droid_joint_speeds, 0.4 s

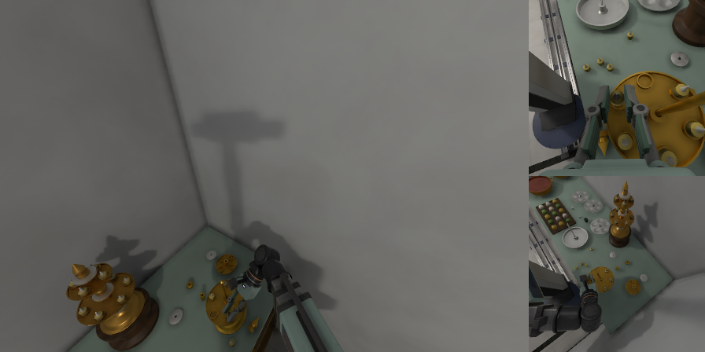R joints -53 82 19 19 47 -99 72, 177 448 174, -73 23 -64, 30 95 -1, 19. Torso joints 699. Base. Camera 31 216 909, 71 43 -56, 52 -85 0

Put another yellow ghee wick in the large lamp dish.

[0.00, -0.08, 0.005, 0.005, -0.01, 0.06, -0.06, 0.84, 0.000, 0.000, 0.000, 0.000]
